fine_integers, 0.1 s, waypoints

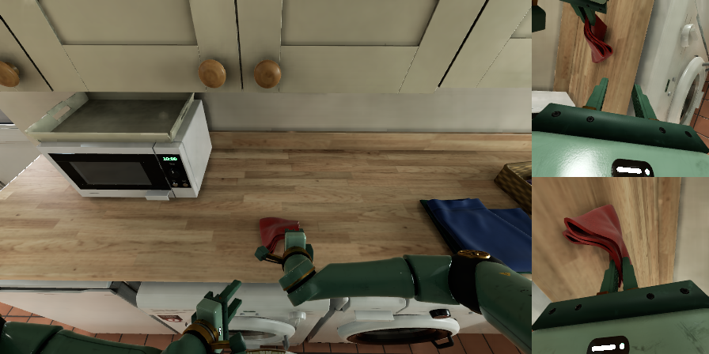R 427 -71 996, 81 0 -58, 58 0 81, 9. L 275 76 977, 75 -38 -53, -58 0 -82, 43. Base. Head 0 46. Camera 99 0 1583, 70 0 -72, 0 -100 0
42736,-7068,99648,16525,16487,8523,924,27537,7567,97667,-15494,19031,-12386,4278,0,0,0,14,7993

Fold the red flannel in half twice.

41770,-7554,98708,16011,16180,8892,538,27540,7498,97630,-15493,19031,-12386,4278,4,3,-1,14,8042
